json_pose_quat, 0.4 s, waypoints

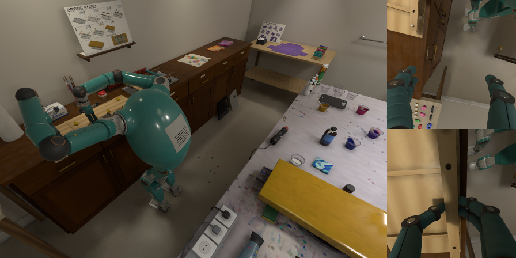R 393 158 185, 0 1 -100, -98 19 0, 18, tips 0 -18 145, 12 17 147, -12 18 146. L 277 424 343, 1 0 -100, -100 0 -1, 126, tips 0 75 145, 12 -74 146, -12 -74 147. Base. Camera -670 686 1007, 35 -65 -67, -88 -48 0
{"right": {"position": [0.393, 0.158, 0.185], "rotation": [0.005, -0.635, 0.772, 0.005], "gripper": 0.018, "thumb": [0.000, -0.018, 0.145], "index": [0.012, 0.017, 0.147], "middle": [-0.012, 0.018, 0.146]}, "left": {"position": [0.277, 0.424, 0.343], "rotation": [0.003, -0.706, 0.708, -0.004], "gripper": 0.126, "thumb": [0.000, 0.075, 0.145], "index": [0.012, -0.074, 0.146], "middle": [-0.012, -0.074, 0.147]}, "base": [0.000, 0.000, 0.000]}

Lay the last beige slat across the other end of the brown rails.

{"right": {"position": [0.393, 0.141, 0.259], "rotation": [0.005, -0.625, 0.780, 0.005], "gripper": 0.003, "thumb": [0.000, 0.003, 0.136], "index": [0.012, 0.000, 0.140], "middle": [-0.012, 0.002, 0.141]}, "left": {"position": [0.276, 0.424, 0.343], "index": [0.012, -0.074, 0.147]}, "base": [0.000, 0.000, 0.001]}
